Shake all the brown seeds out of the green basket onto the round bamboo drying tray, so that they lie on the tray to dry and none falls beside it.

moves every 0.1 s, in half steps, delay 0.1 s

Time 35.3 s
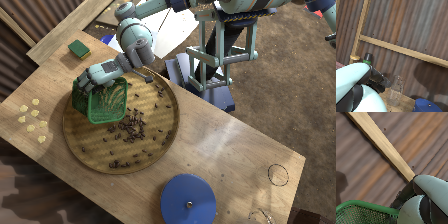C571 R445629309438572470442432456000t516547623i520559625m505559623r488555620e466642411 L642597337423555468481527594096t515512623i521394624m504394625r487393622e720643397

hold
R503498501
R514492488499500498500
R527486475498500494500
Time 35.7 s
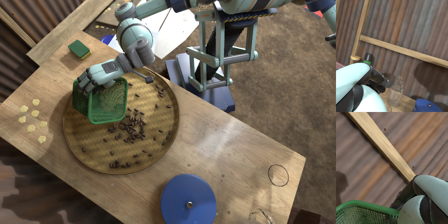C571 R446629309438573470442432456000t516547623i520559625m505559623r488555620e466642410 L642597337423555468481527594096t515512623i521394624m504394625r487393622e720643397

R538484463494498484500
R545484455490494478500e488440436
R551486454488492472500e490438439
R555492456486490468500t495529482m499499500e493440447
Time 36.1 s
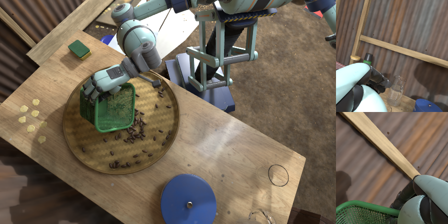C571 R454626300446577466436436458000t516547623i520559625m505559623r488555620e464635401 L642597336423555468480527594096t515512623i521394624m504394625r487393622e720643397

R559494455486486468500e494438456
R562498456489482469500e495438460
R564498459489480469500
R568502461492480470500
